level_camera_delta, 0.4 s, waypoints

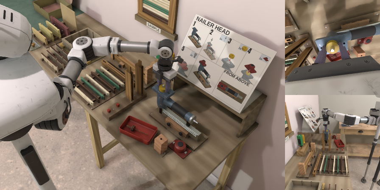R 105 910 970, 0 100 -1, 68 -1 -73, 39. Base. Camera 1110, 0 70 71, 100 0 0

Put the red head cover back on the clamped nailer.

R500500500500500500519
